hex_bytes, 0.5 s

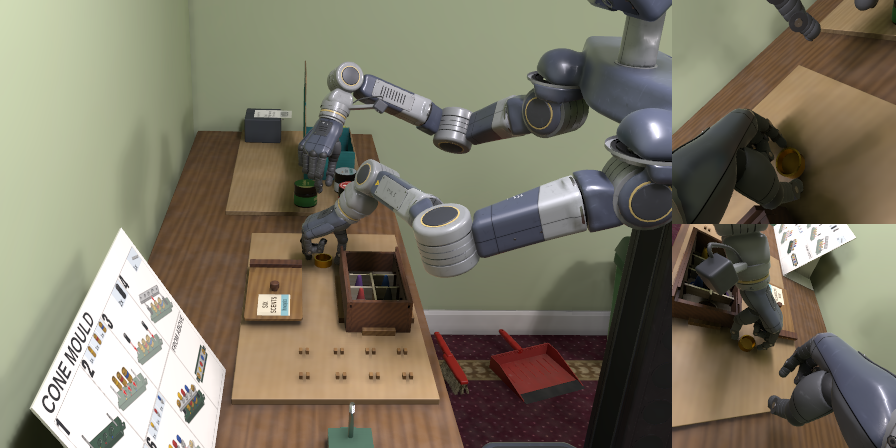R -3 608 1516, 0 100 -1, -46 0 -89, 15, tips 15 25 125, 15 68 126, 6 44 74, -10 40 66, -22 39 59. L 0 725 1394, 3 99 13, 97 0 -26, 30, tips 15 -16 124, 15 -78 125, 6 -44 74, -10 -40 66, -21 -39 60. Base. Camera 755, 2 42 91, 100 -4 0

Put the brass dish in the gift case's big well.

800800800800800800D668008008008008008008008008008008008008008008007FF7FC806800800800C6E7FE7B380280183A803800800800800800800800800800800800800
